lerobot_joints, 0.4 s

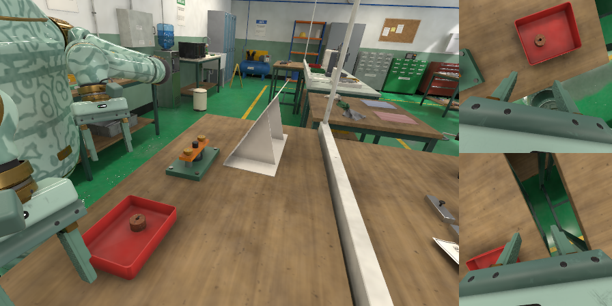R joints 102 87 -102 125 -138 94 42, 401 -429 156, 27 -15 -95, -49 -87 0, 58. L joints 81 5 -84 120 99 -112 -84, 322 -84 158, 21 -25 -94, -78 -62 0, 68. Torso joints 354. Base. Camera 570 -589 425, 6 89 -46, 100 -4 6
{"right_j1.pos": 101.7, "right_j2.pos": 87.4, "right_j3.pos": -101.6, "right_j4.pos": 125.5, "right_j5.pos": -138.2, "right_j6.pos": 93.7, "right_j7.pos": 41.8, "right_grip.pos": 53, "left_j1.pos": 80.8, "left_j2.pos": 5.4, "left_j3.pos": -84.0, "left_j4.pos": 120.0, "left_j5.pos": 98.7, "left_j6.pos": -112.2, "left_j7.pos": -84.1, "left_grip.pos": 62, "t1.pos": 353.7, "forward.pos": 0.0, "left.pos": 0.0, "turn_left.pos": 0.0}

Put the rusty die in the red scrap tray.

{"done": true}
